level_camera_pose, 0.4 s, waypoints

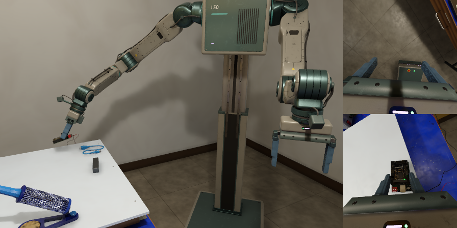R -494 458 1164, -43 85 -31, -24 22 95, 45. L 327 333 631, 0 100 0, -95 0 31, 110. Camera 524, 0 29 96, 100 1 0
R376615541457585469476522595045 L582583408500600500405500531110

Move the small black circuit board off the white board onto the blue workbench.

R378611550480595477529528592035
